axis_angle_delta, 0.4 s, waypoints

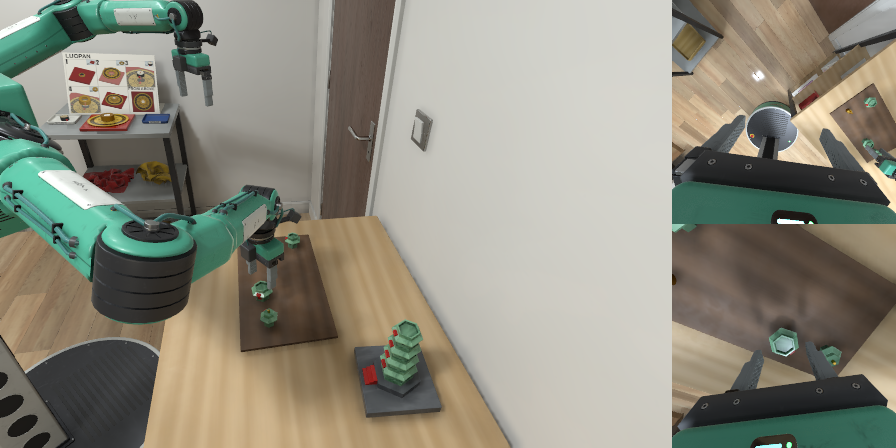R 385 -493 80, 0 0 -100, -7 -100 0, 62. L 577 -28 367, 0 0 -100, 0 -100 0, 110. Base. Camera -62 -1004 706, 68 47 -57, 61 -79 7

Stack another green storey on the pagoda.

right position: -0.3 0.1 -5.0
left position: 0.0 0.0 0.0; rotation: -0.71 -0.71 -0.05 0.1
